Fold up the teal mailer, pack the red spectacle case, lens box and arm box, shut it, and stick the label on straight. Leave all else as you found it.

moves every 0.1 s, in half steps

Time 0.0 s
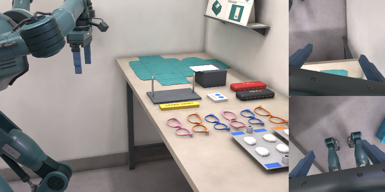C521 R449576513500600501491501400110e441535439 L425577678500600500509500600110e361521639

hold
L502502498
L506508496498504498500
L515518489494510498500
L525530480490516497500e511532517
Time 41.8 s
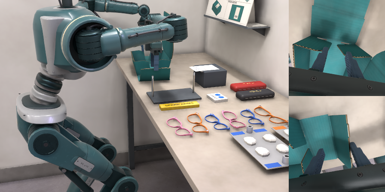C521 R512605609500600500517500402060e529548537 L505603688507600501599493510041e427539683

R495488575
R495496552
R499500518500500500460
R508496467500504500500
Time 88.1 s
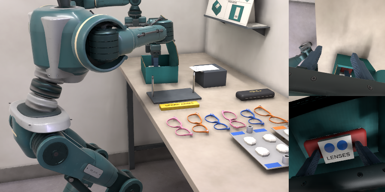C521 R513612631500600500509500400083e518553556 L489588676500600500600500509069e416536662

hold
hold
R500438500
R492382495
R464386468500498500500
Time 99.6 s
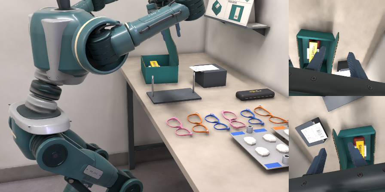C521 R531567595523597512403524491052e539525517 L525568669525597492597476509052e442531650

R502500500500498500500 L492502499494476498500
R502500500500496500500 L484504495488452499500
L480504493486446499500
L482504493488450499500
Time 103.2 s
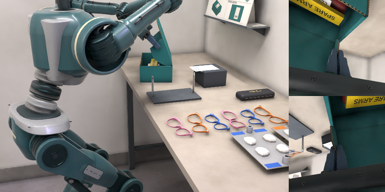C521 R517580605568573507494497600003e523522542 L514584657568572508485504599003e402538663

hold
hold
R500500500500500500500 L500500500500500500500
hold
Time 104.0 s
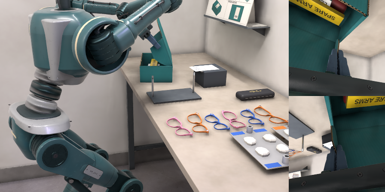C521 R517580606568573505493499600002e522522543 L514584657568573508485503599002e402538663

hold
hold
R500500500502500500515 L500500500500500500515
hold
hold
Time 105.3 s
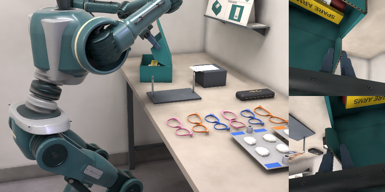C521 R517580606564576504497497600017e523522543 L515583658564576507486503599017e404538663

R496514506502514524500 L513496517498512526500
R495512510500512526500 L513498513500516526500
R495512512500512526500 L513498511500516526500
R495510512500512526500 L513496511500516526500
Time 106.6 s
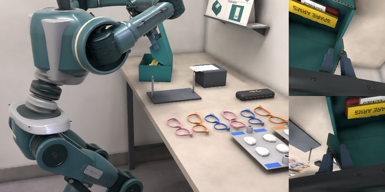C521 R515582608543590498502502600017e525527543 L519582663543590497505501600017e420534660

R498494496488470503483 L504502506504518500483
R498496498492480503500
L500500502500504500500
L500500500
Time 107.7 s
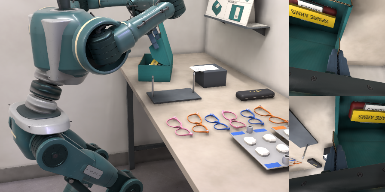C521 R514581608542591499488507599002e525527542 L520582663542590495513499599002e421535660

R497502516516546493500 L496502494492478499500e490492501
R499504516517546491500 L496504494492478497500
R499502510512530493500 L496502498494484496500
R500500504506512498500
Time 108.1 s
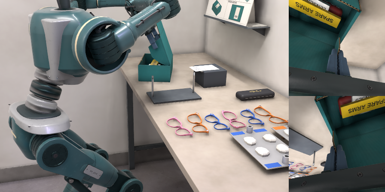C521 R514582611545589494521496598002e522528547 L519583662545589497498505600002e419535661

hold
hold
R492508499499498486500 L492510503499500486500
R484518499496496472500 L482518505498502472500
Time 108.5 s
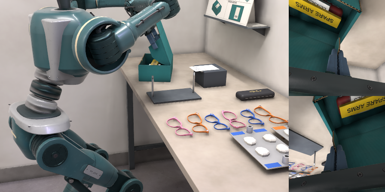C521 R514582611548587494522495597002e520528548 L518583662549587497498505600002e416536662

R482524497496494466500 L474524504498498466500
R487526491498492464500 L476526498498492466500
R497526484500488466500 L477526489498486468500
R503526480500484468500 L477526487498482470500
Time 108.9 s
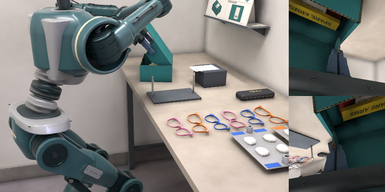C521 R511587610570572495514493599002e514527553 L513589661570571498495507600002e399544664

R509526477500482470500 L477524484498480472500
R511526477502484472500 L479524483498480474500
R511524479502486474500 L483524483500484476500
R509524481502488476500 L487522487501486480500
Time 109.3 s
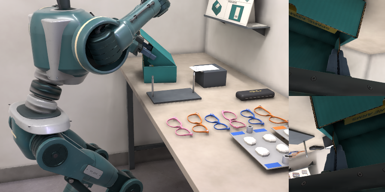C521 R513593606583555505500491600002e512527554 L509594656584554508485509599002e389551664

R505522488503492480500 L491518493499490482500
R501518492503496482500 L494516498499494484500
R502512494499498490500 L496510502501498492500
R502504494498498500500 L498502504502500502500
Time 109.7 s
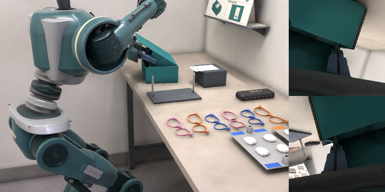C521 R513596604589544509494491599002e509529557 L507597654590543511483510598002e386557663

R506492494495496514500 L504488506501500518500
R510478495492496529500e521488479 L509478507500502532500e532438506
R512474495492496535520 L509470507500502536520e538430503
R512476495492494533500 L508472505502502532500
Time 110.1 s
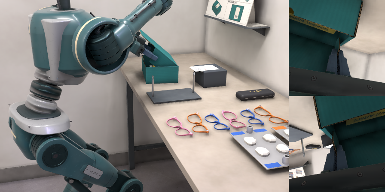C521 R515592604580559508493495600007e516524550 L508593656580559510484505599007e392547664

R510478497494494524500 L508480501502504526500
R504488500495496512500 L504490500501504514500
R500498500498498504500
hold
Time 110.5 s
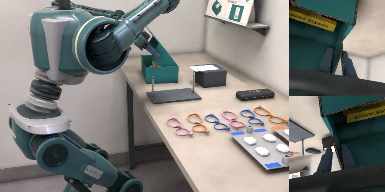C521 R516589603573568509490498600022e520523545 L509590656573568509486503599022e396542664

L500498500
R496494500500500500504 L496494500500500500504
R466470502498502500500 L476470502502504500500
R442446496498502502538e463466511 L454442507506510502500
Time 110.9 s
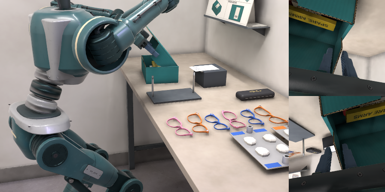C521 R513586604572568508491498600026e519521546 L507587656573568508487502599022e393542663

R463454460497502514500e492446466 L444432534520524505500
R505476422496500528500e539452417 L448436560535538508500
R542490409495500542500e580482382 L451430553545548509500
R567496415493500553500 L452416527551554509510
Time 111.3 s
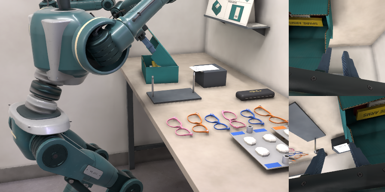C521 R512579590558581506491499600062e525513531 L496572665572570505513480597026e382542661

R588506444494500555500 L459414485553554509500
R605516477493500551500 L472422440553554509500
R603524517495500542500 L488442409553554511500e512468497
R592530550496498534500 L505464391553554511500e530454498
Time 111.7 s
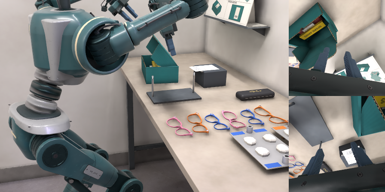C521 R533582585524597502491500600064e540524512 L489555654569572504551448569036e380537660

R573536575498498524500 L522486380551554509500e550448499
R550538593499500514500 L536506375549552509496e570446499
R527546598500500506500 L549528389543544507500e586448496
R509558598 L560548410534536506488e596458494
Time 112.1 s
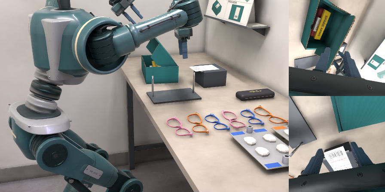C521 R544589601510599501491500600064e538534528 L495555631566575505571435527032e395525659

R496574586 L562556444520524505500e586478494
R487588569 L555556480506510502477
R483570541 L536540502500502498500
R479536517 L514518505
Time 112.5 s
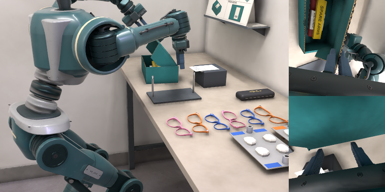C521 R543607618510600501491500600064e531545543 L508567621565576506576435507004e409524658

R484510505 L500508504501498482500e480508505
L496512502503498462500e459528513
L492516503505498450500e453558521
L492518503505500448500e458590527
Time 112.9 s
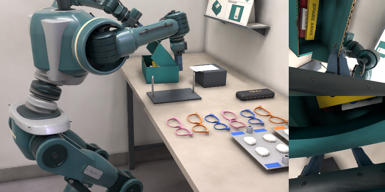C521 R541608618511599501491500600064e530545543 L507569621581558508558419505002e402530661

L496516502503500448500e466606524
L498514502503498450500e475606516
L496510502501498456524e476600508
L496502504499498488500
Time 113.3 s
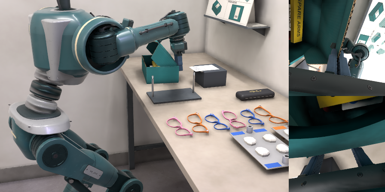C521 R541608618511599501490500600064e531545543 L506572621596525509525403502008e396552665

L498494504498500524500
L498482500497500540500
L482472497495500544500
L470466498495500546500
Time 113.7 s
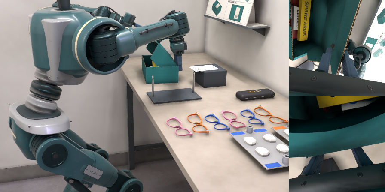C521 R541608618511599501491500600064e530545543 L505569621589544509544410504026e397542664

L470464498495500550500
L486470497494500561500
L498474496494500561500
L502486496494500536500
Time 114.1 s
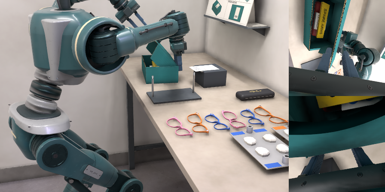C521 R541608618511599501491500600064e530545543 L500561621561579506579439507026e405527660

L500496498497500512500
hold
hold
R500500502 L516506501
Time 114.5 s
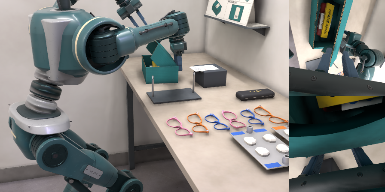C521 R541608618511599501491500600064e530545543 L500560621556582505582443508026e408526659

R500500504500502500500 L528510502
L522510503
L508510501
L496520500500500498500
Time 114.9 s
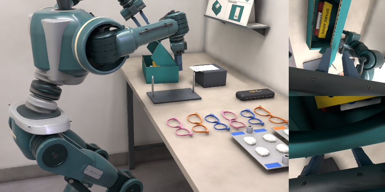C521 R541608619511599501491500600064e530545544 L504562621556582505582443508027e411526659

L488532499500500496500
L488538499502500494500e480514507
L490542499502500494500e482516507
L496546498500500494500e487522509
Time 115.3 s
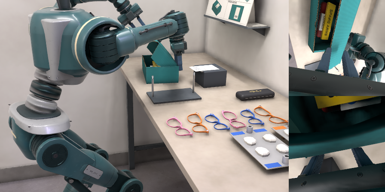C521 R541608619511599501491500600064e530545544 L501568621559580506580440507027e407529661

L500550500499500492500e492522507
L508548501499500492500
L512548501501500492500
L518546501501500490500
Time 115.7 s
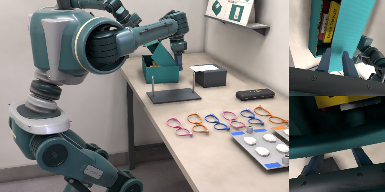C521 R541608619511599501492500600064e530545544 L502578621563577506577436507026e406534662

L520546501499500490500
L512540501500500496500
L502534500500500502500
L498534500498500506500
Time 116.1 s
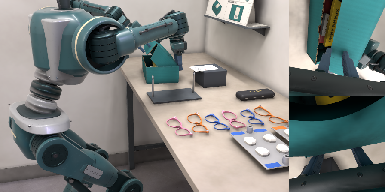C521 R541608619511599501492500600064e530545544 L504586621566575506575434507026e408538663

L498536500499500510500
L494538500499500512500
L492538499499500512500
L490538499499500512500
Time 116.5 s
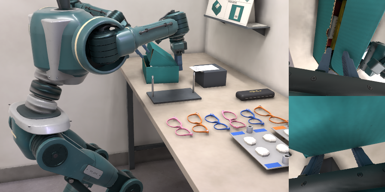C521 R541608619511599501492500600064e530545544 L502594621561579505579439508026e410540663

L488536499499500512500
L488536499499500512500
L488536499499500512500e508500499
L494524498
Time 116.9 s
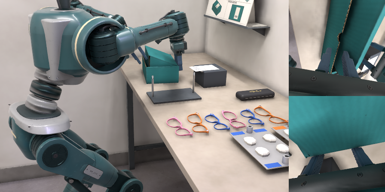C521 R541608619511599501492500600064e530545544 L499601621554584505584446508026e411542663

L500508500
hold
hold
L486472499499500516474
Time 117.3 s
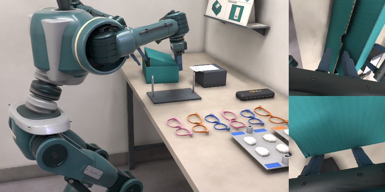C521 R541608619511599501492500600064e530545544 L498602621552586505585448508026e412542663

L476440500498500532500
L502422502497500538500
R498500500 L536422502495500540500
L560452502496502536500
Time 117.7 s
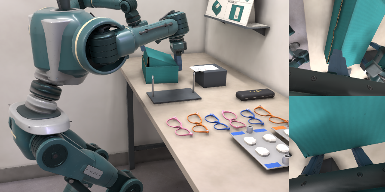C521 R541608619511599501491500600064e530545544 L502586621526597502596474510000e421531659

R502494500 L566492502496502530500
R514460501 L546528503497500520500
R524420498 L518548501499500512500e535514490
R519398479 L498554500501500508500e518516497
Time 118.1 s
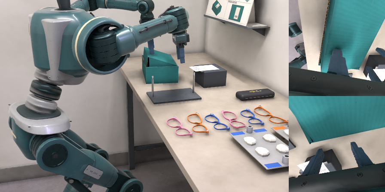C521 R544599619511599501491500600064e530541543 L510591622512599501599488509000e436531654

R507406453498496500500 L492552501500500506500e510520501
R491442428498472502500 L494548500499500508500e510522501
R478478413496444504500 L496538500499500508500e510516499
R470494408494434504500 L498526500
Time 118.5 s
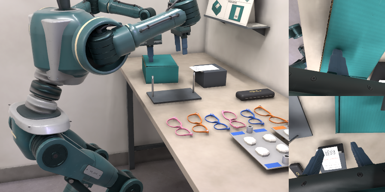C521 R542585602509600503464501593064e537532528 L509602622506600500599494509000e438535654

R462496412494432504500 L500510500
R455498421494430504500 L502482500
R447502427494430504500 L504456500
R438504438494430504500 L512434501500500502500
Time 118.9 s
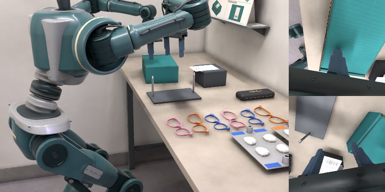C521 R531584585506600503422503563064e543532511 L509596622505600500599495509000e438534653

R429506451494430506500 L520430503500500504500
R419508461494432506500e501500490 L516454501
R412510470494432504500 L506486500500500502500
R404512476494430504500 L500498500
